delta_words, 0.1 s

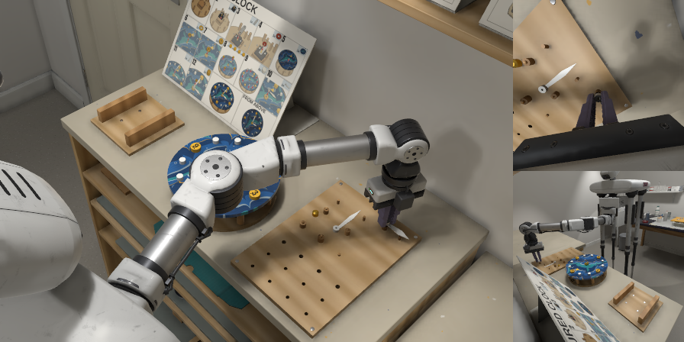R 291 988 828, 0 100 0, 93 0 36, 12. Base. Camera 1020, 1 72 70, 100 -2 0

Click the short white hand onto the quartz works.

R left 20 up 18 away 6 close 12 B500500500
